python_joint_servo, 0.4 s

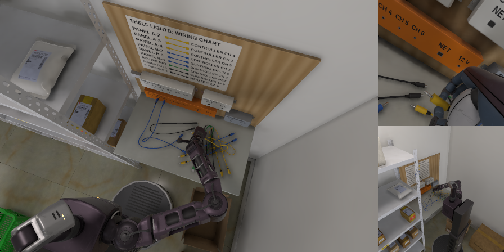R joints 91 61 -111 101 47 -42 74, 560 -258 941, 9 14 -99, 99 -13 7, 2, tips 14 29 90, 16 48 92, 5 38 54, -9 35 48, -18 35 44. Torso joints 698. Base. Camera 250 -314 1977, 31 10 -94, 31 -95 1
arm.servo_j([1.580, 1.065, -1.937, 1.770, 0.828, -0.727, 1.297])
arm.gripper.move(0.002)
arm.move_thumb(0.014, 0.029, 0.090)
arm.move_index(0.016, 0.048, 0.092)
arm.move_middle(0.005, 0.038, 0.054)
arm.move_ring(-0.009, 0.035, 0.048)
arm.move_little(-0.018, 0.035, 0.044)
torso.move(0.698)
base.move(0.000, 0.000, 0.000)

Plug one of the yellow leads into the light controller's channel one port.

arm.servo_j([1.709, 1.165, -1.861, 1.769, 0.981, -0.801, 1.424])
arm.gripper.move(0.000)
arm.move_thumb(0.015, 0.032, 0.088)
arm.move_index(0.016, 0.044, 0.090)
torso.move(0.695)
